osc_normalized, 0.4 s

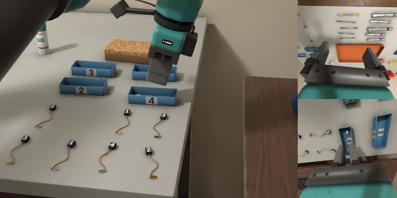R 791 -186 58, -4 26 -97, 98 19 1, 14. L 539 241 245, 0 0 -100, 0 100 0, 94. Camera 75 -432 432, 82 30 -49, 34 -94 -2

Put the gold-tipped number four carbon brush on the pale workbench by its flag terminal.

[0.008, -0.009, -0.078, 0.000, 0.000, 0.000, 0.82, 0.000, 0.000, 0.000, 0.000, 0.000, 0.000, -1.00]
